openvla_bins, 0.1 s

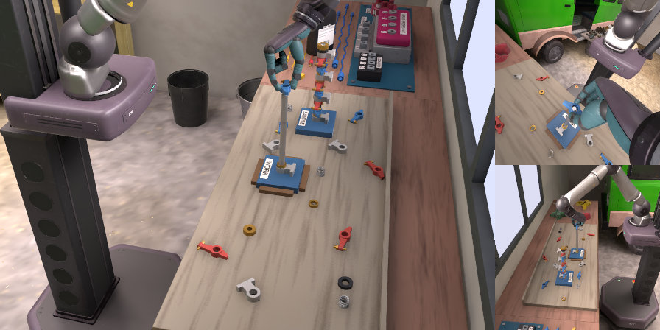R 83 -180 1228, 7 97 25, -98 11 -15, 10, tips 15 29 124, 15 63 125, 7 44 63, -10 42 57, -22 41 52. Base. Camera 864, 0 -81 -59

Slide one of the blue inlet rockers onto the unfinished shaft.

128 133 131 128 128 128 0 128 128 128 128 128 128 128 128 128 128 128 128 128 128 128 128 128 128
